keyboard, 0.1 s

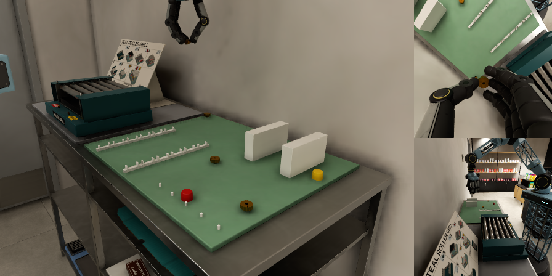R -64 60 1083, 1 100 0, -99 1 13, 19, tips 0 -20 175, 30 11 176, 0 22 180, -30 12 176. Base. Camera 384, 0 36 93, 100 0 0

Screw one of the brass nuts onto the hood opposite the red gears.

> a23 w19 q8 x15
